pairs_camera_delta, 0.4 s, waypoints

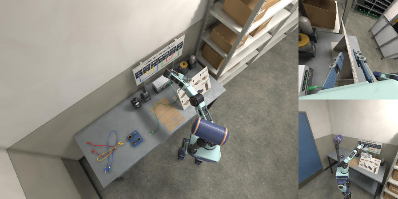R 384 -204 1762, 79 10 60, 52 41 -75, 40. Base. Camera 2737, -6 -38 -92

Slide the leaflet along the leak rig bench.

position x=+39 y=+5 z=+30 rotation rx=+0.0 ry=-0.1 rz=+0.0 | base forward=+0 left=+0 turn_left=+0.0
